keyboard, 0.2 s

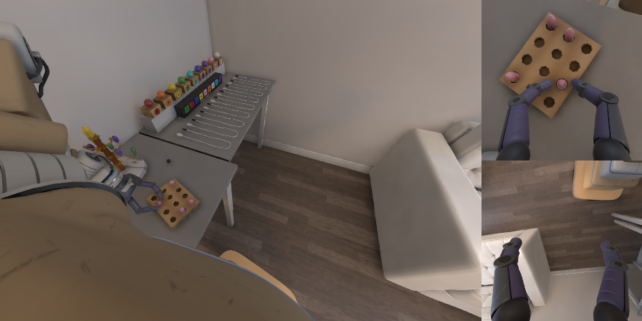R 488 283 -6, 0 100 0, -85 0 53, 126, tips 0 -74 146, 0 74 147. L -307 546 259, 50 86 -3, -6 0 -100, 30, tips 0 23 146, 0 -23 146. Base. Head 32 50. Camera 586, 0 77 64, 100 0 0

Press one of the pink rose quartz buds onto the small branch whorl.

L> f7
